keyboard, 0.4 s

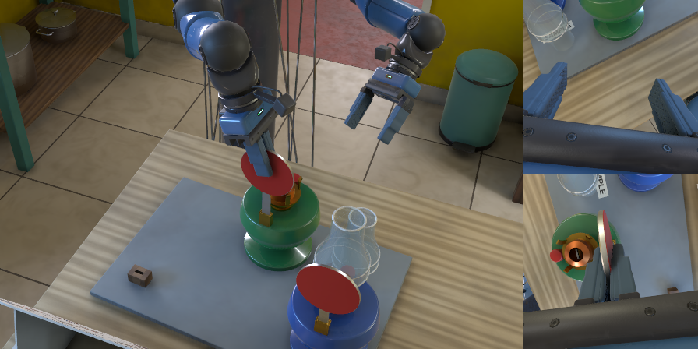R 29 766 849, 30 94 -15, -47 1 -88, 8. L 238 855 1066, -49 66 -56, -52 30 80, 94. Base. Camera 1040, 2 68 73, 100 -3 0

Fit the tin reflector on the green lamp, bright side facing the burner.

R> f6 w1 x8
